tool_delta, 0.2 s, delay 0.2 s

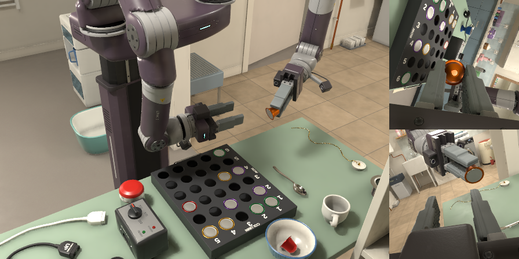R 106 547 856, 92 -4 40, 40 16 -90, 44. L 221 539 870, -51 38 -77, -18 -92 -34, 25. Base. Camera 722, 0 57 82, 100 0 0

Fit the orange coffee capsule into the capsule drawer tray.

R500500500 L444498503476493485497 B500500500
